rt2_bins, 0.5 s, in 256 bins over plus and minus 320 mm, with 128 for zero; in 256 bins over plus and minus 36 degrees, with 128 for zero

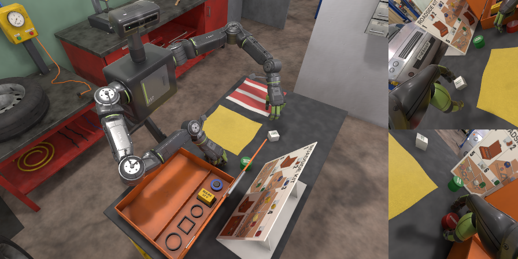R 445 -30 30, -1 0 -100, 97 24 -1, 58, tips 15 10 124, 24 83 125, 6 83 125, -10 40 66, -21 39 60. L 549 305 125, 0 -1 -100, -73 69 0, 58, tips 15 -10 124, 23 -83 125, 7 -83 126, -10 -40 66, -22 -39 60. Base. Camera 794 -573 932, -44 52 -73, 80 60 -5

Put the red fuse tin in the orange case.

0 128 128 128 128 128 128 149 128 131 128 128 125 128 128 125 128 128 128 128 128 128 128 128 128 128 128 128 128 100 128 128 128 128 128 128 128 128 128 128 128 128 128 128 128 128 128 128
